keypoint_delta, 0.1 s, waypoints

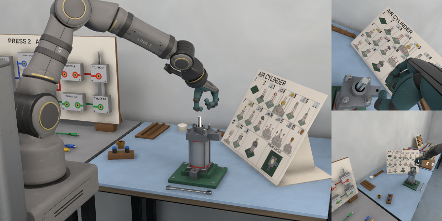R 106 397 1377, -8 99 14, 84 -1 54, 8, tips 14 25 91, 15 55 92, 5 36 62. Base. Camera 1414, -1 27 96, 100 2 0

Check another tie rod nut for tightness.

R485438535514502465510503483t500500500i500501500m500500499 B500500500
